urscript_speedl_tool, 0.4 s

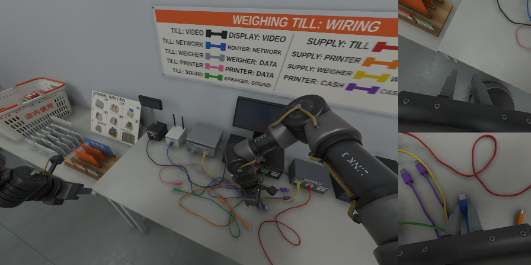R 258 667 279, 46 87 -19, -37 0 -93, 14. L -424 536 274, 7 91 41, 99 0 -17, 30. Base. Head 0 42. Camera 686, 0 67 74, 100 0 0

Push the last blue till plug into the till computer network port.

speedl(in_tool([0.035, -0.006, -0.071, 0.24, 0.01, -0.40]), a=5) # right
rq_move(255) # right
speedl(in_tool([0.000, 0.000, 0.000, 0.00, 0.00, 0.00]), a=5) # left
rq_move(186) # left
set_base([0.000, 0.000, 0.000])
set_head([0.00, 0.00])
